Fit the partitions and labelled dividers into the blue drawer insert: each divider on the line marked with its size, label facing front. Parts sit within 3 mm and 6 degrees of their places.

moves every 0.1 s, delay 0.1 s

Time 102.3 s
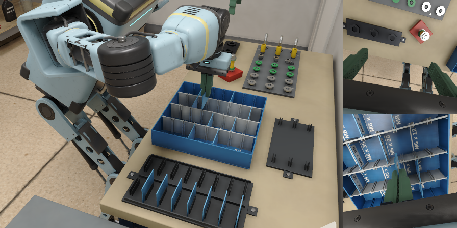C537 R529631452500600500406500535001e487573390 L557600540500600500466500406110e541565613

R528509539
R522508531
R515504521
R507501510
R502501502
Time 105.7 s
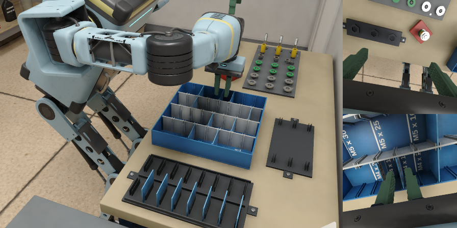C537 R540642467501600501406501535020e498578401 L557600540500600500466500406110e541565613

R481487469
R475496458
R472500454e462500464
R471501454e458498466
R472500454
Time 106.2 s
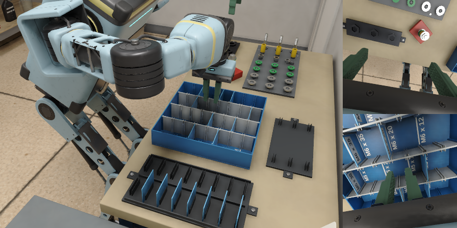C537 R527638445501600501406501535020e480577383 L557600540500600500466500406110e541565613

R472500454
R472500454
R472500453
R472500454
R472500454499499501500e448505487
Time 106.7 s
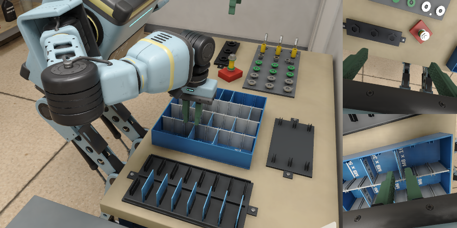C537 R512638419501600501406501535020e451581369 L557600540500600500466500406110e541565613

R472500454
R472500454500500501500
R472500454
R472502454
R472506455
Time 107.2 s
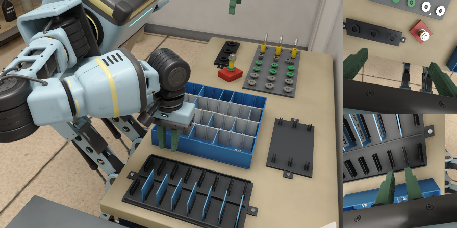C537 R496639393501600501406500534020e423587367 L557600540500600500466500406110e541565613

R475509458
R482508469
R488506481
R495502491
R499500498
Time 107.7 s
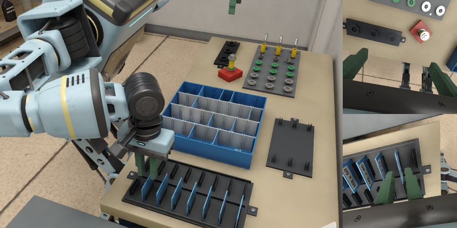C537 R487642379500600500406500534020e411590369 L557600540500600500466500406110e541565613

hold
hold
R500507500
R500514500
R500516500
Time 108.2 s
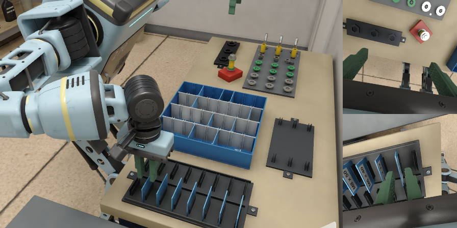C537 R488645379500600500406500534020e411591369 L557600540500600500466500406110e541565613

R501514500
R500509500
R500505500
hold
hold
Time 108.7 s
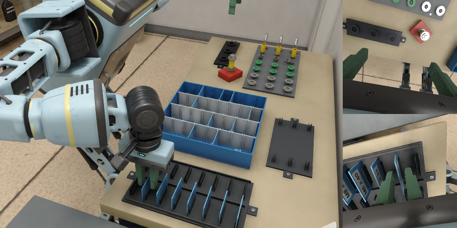C537 R488649379500600500406500534020e411591369 L557600540500600500466500406110e541565613

R500500500500500500480
hold
hold
hold
R500499500
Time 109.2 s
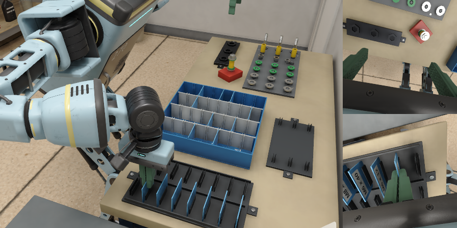C537 R488649379500600500406500534001e411591369 L557600540500600500466500406110e541565613

R500492500
R500482500
R501469501
R503461504
R510467513
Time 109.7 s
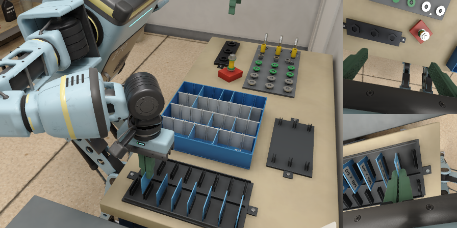C537 R488637379501600500406501534001e412590368 L557600540500600500466500406110e541565613

R518480523
R526490531e534486495 Le500500500
R530497537
R531500539
R531502539
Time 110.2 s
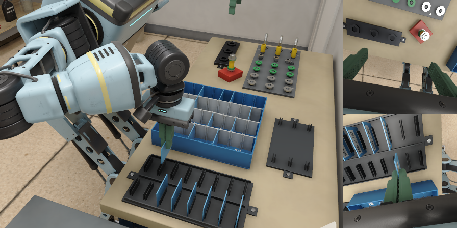C537 R502631397500600500406500534001e431583366 L557600540500600500466500406110e541565612

R532500538
R532500539e547488507
R531500540e548488511
R531499539500500499500e547491514
R531500539e546492517
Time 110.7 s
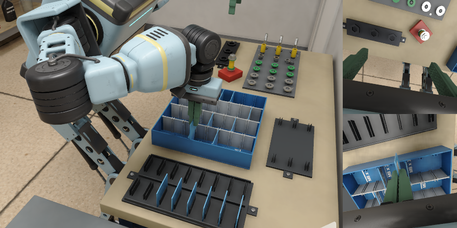C537 R519632419500600500406500534001e458578371 L557600540500600500466500406110e541565612

R531500539e545492520
R531500539e544494523
R531501538e542497525
R531505538e540500527
R529510536500500499500e536500528
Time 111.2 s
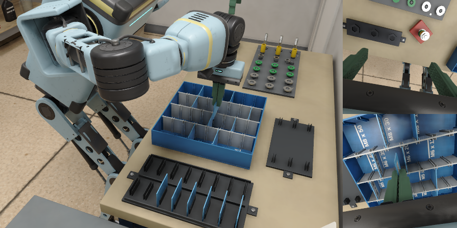C537 R536632440500600500406500534001e482575385 L557600540500600500466500406110e541565613

R522509528
R515503518
R507501509
hold
hold
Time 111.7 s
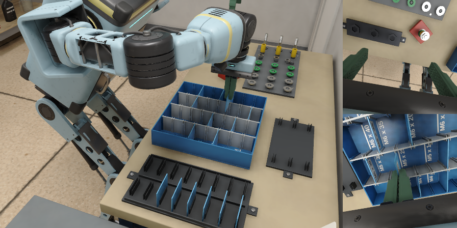C537 R543635449501600500406501535001e490575392 L557600540500600500466500406110e541566612

hold
R500503500
R500506499
R500510499
R500514500
R499519500
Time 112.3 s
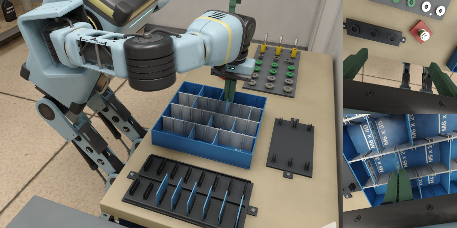C537 R543638449501600501406501535001e490578392 L557600540500600500466500406110e541566612

R499522500
R500521500
R500517500
R500511500
R500507500
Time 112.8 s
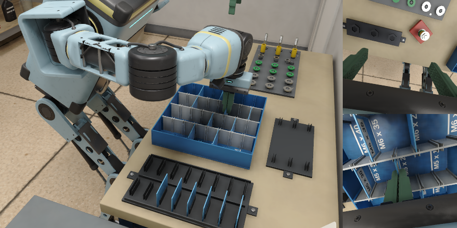C537 R543648449501600500406501535001e491582392 L557600540500600500466500406110e541566612

hold
hold
hold
R500501500500500501519
hold
hold
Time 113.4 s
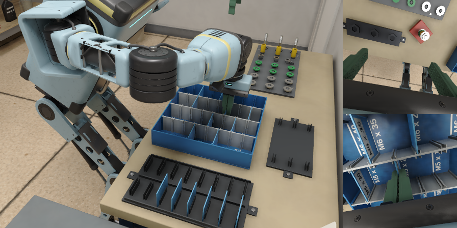C537 R543650449500600501406500535009e492583392 L557600540500600500466500406110e541566612

hold
R500494500
R500486500
R498478497
R495474492
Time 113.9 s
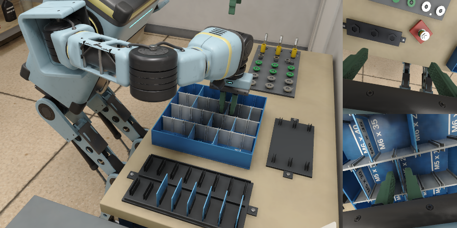C537 R543646449500600501406500534020e491581391 L557600540500600500466500406110e541566612

R489478482e483486487
R480489469
R474497460
R472500457
R472500457
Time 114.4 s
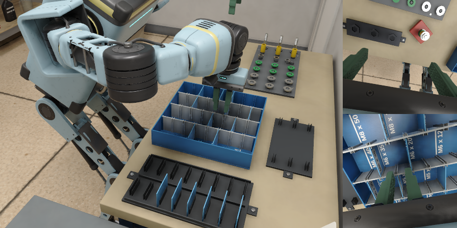C537 R533638434500600500406500535020e475578379 L557600540500600500466500406110e541566612

R472500457e456504477
R472500457e454503480
R472500457e453503483
R471500457
R472499457
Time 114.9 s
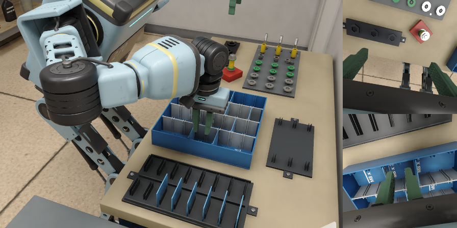C537 R519639413500600500406500535020e454580370 L557600540500600500466500406110e541565613

R472500456
R472500457
R472503457
R472508457
R476510463
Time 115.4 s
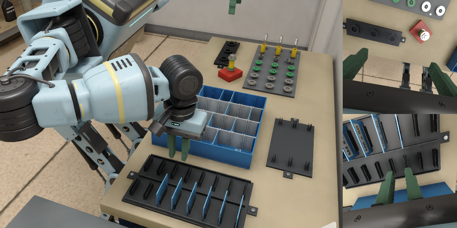C537 R502639386501600500406501534020e425587366 L557600540500600500466500406110e541565613

R483508474
R491504485
R497501494
R499500499
hold
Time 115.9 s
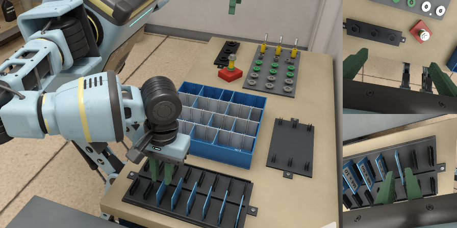C537 R496642376500600500406500534020e419589367 L557600540500600500466500406110e541565613

hold
R500507500
R500514500
R500516500
R500514500
R500510500
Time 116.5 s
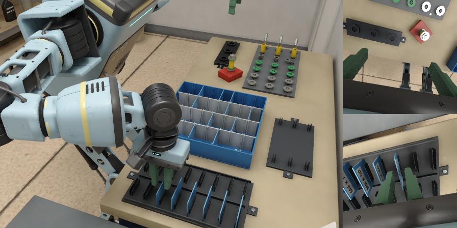C537 R496647376500600500406500535020e419590367 L557600540500600500466500406110e541565613

R500505500
hold
hold
R500500500501500500480
hold
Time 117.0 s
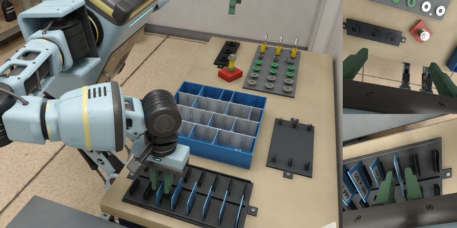C537 R496649376500600500406500535020e419590367 L557600540500600500466500406110e541565613

hold
hold
R500499500
R500492500
R500481501
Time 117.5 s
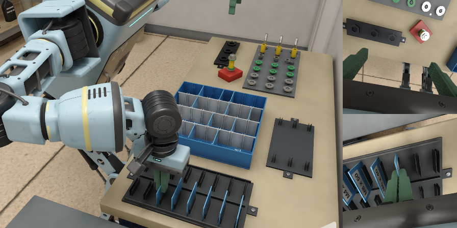C537 R496649375500600501406500535001e419590367 L557600540500600500466500406110e541565613

R500468502
R501461505
R505468516e509489499 Le500500500
R508480529
R511490540
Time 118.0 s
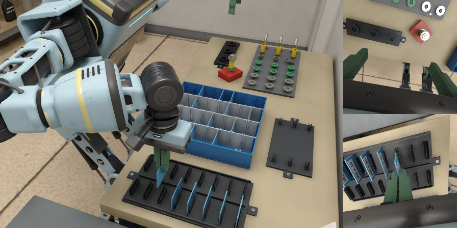C537 R497633381501600500406500535001e422586367 L557600540500600500466500406110e541565613

R513498546
R513500548
R513500549
R513500549e537486504
R513500549
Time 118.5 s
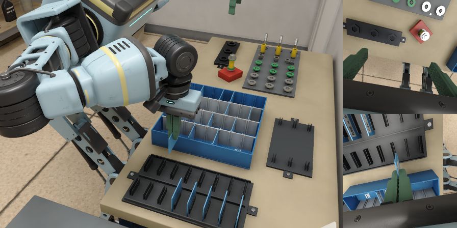C537 R504632407500600500406500535001e440581367 L557600540500600500466500406110e541565612

R513500548
R513502548
R513505548
R513509546500500499500e544493517
R510508536
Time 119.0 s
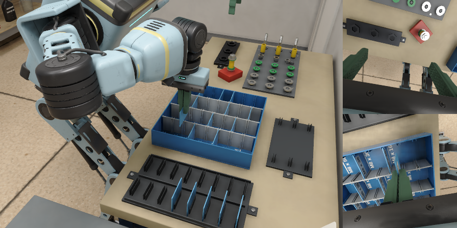C537 R510633431500600501406500535001e459577372 L557600540500600500466500406110e541565612

R506504523
R503501511
R501500503
hold
hold
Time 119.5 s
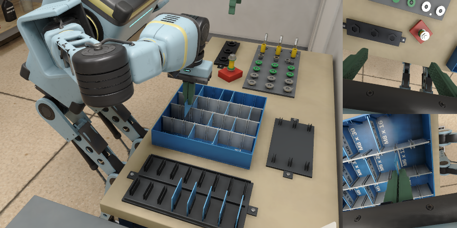C537 R513635442501600501406500535001e470575377 L557600540500600500466500406110e541565612

R500503499
R499507499499500500500
R499511499
R500514500
R500519500
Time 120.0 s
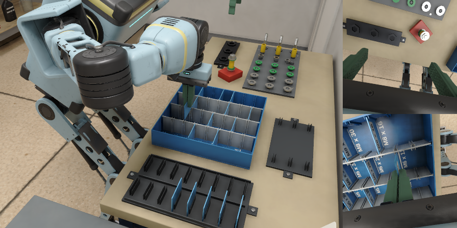C537 R513638442501600500406501535001e471577377 L557600540500600500466500406110e541566612

R500522500
R500521500e504507501
R500517500
R500511500
R499507500
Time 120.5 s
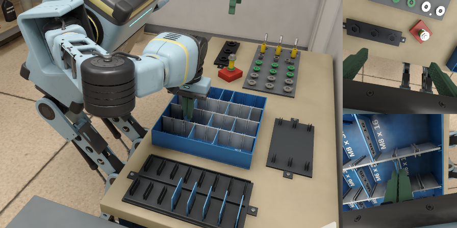C537 R513649442500600500406500535001e472582377 L557600540500600500466500406110e541565613

hold
hold
R500500500
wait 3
R500500500500500500519
R500501500
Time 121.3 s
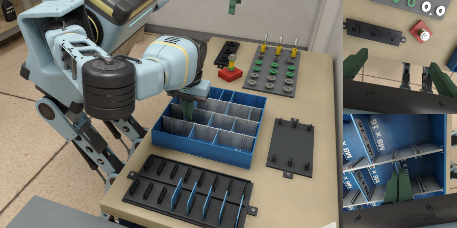C537 R513649442501600500406501535001e472582377 L557600540500600500466500406110e541565613

R500501500499500501500
hold
R500497500500500500500
R500490500
R500481498
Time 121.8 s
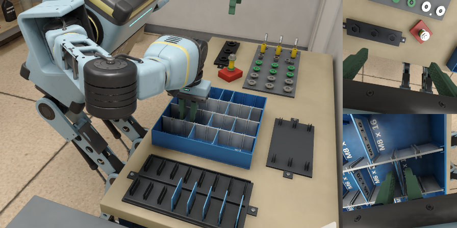C537 R513649442500600500406500535020e472581377 L557600540500600500466500406110e541565613

R499475494
R498476485
R496485472
R495495460e465503485
R494499454e460504485
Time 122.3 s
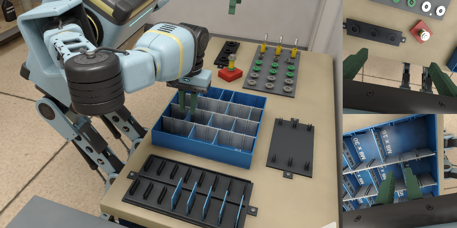C537 R512638433500600500406500535020e460579372 L557600540500600500466500406110e541565613

R493500452e459505487
R493500451
R494500451500500500500
R494500452
R494500452500500500500
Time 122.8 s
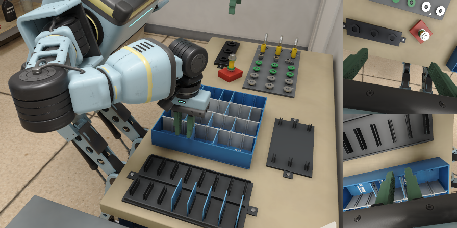C537 R509638409500600500406500535020e443582367 L557600540500600500466500406110e541565613

R494500452
R493502452500500501500
R494508452e482504501
R495510457500500500500e486502500
R496508469
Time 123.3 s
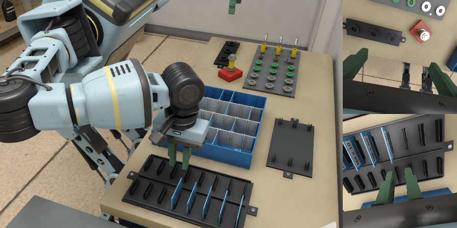C537 R505640379500600501406499535020e428586366 L557600540500600500466500406110e541565613

R497505482
R499501492
hold
R500500500
hold
